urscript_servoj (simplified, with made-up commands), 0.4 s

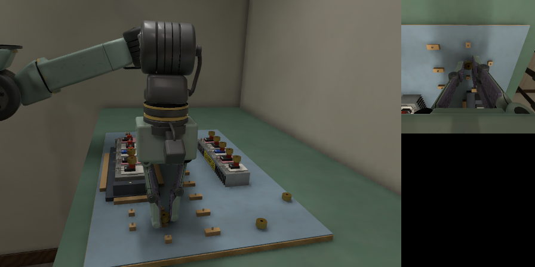R joints 12 110 87 105 70 88 -5, 413 -442 41, 0 0 -100, -93 37 0, 16. Torso joints 570. Base. Camera 214 -783 292, 58 76 -29, 80 -60 5
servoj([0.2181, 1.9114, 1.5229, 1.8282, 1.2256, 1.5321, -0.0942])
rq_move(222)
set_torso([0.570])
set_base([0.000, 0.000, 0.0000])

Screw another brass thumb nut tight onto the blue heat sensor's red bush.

servoj([0.1613, 1.9165, 1.4339, 1.8604, 1.1977, 1.5986, -0.3031])
rq_move(232)
set_torso([0.569])
